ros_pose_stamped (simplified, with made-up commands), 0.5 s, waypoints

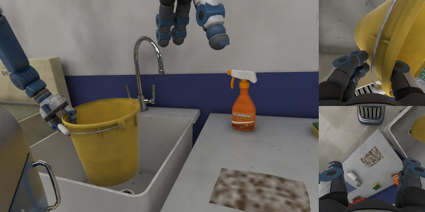R 447 35 1228, 0 0 -100, 0 100 0, 115, tips 0 -72 116, 15 70 117, -15 70 117. L 202 564 942, 47 -25 -85, 79 -31 53, 11, tips 0 18 117, 15 -16 117, -15 -16 117. Camera 275 -274 1243, 32 89 -34, 92 -37 -11
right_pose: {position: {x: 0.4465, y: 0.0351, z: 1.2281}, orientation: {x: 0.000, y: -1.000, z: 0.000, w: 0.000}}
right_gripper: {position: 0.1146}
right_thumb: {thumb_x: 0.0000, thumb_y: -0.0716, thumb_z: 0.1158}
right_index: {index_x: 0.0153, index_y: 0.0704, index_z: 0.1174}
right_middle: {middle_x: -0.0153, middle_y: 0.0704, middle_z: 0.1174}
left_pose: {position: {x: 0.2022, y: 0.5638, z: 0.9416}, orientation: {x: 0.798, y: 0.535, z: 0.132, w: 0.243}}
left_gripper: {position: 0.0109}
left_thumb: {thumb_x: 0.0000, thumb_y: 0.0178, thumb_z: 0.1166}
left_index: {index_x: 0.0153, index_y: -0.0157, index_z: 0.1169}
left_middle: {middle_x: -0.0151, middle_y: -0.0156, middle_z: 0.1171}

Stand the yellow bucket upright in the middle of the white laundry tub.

right_pose: {position: {x: 0.4462, y: 0.0348, z: 1.2281}, orientation: {x: 0.000, y: -1.000, z: 0.000, w: 0.000}}
left_pose: {position: {x: 0.2022, y: 0.5638, z: 0.8216}, orientation: {x: 0.814, y: 0.508, z: 0.131, w: 0.248}}
left_gripper: {position: 0.0000}
left_thumb: {thumb_x: 0.0000, thumb_y: -0.0010, thumb_z: 0.1033}
left_index: {index_x: 0.0148, index_y: -0.0058, index_z: 0.1120}
left_middle: {middle_x: -0.0150, middle_y: -0.0047, middle_z: 0.1111}
